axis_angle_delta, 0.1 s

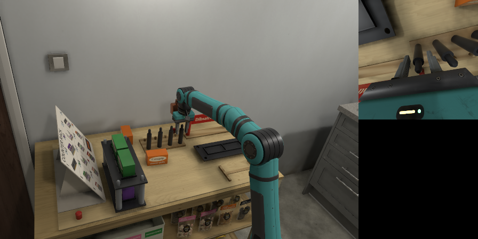R 811 172 99, -1 0 -100, -13 99 0, 44. Camera -411 613 985, 80 -28 -53, -26 -96 10

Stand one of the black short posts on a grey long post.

position: 0.0 0.1 -0.2; rotation: -0.51 -0.86 0.07 0.1
